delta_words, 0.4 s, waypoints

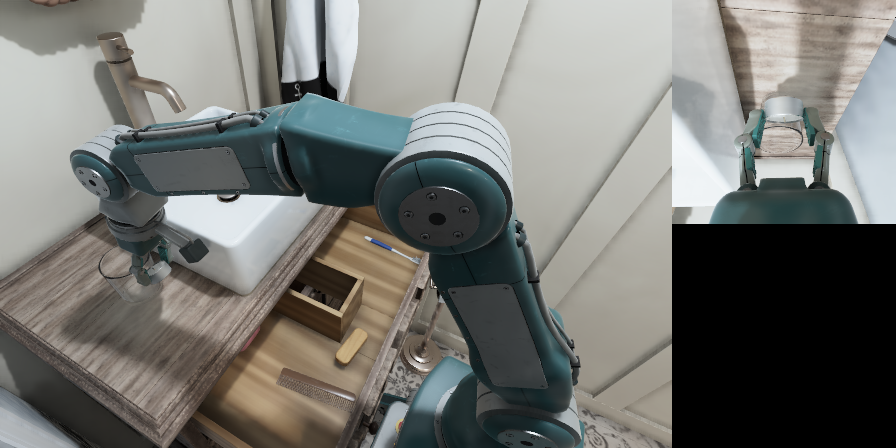R -274 439 345, -14 99 3, -36 -2 -93, 37. Camera 803, 1 70 71, 100 -2 0

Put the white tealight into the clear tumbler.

R left 94 up 6 away 47 ccw 2 tipright 3 close 9
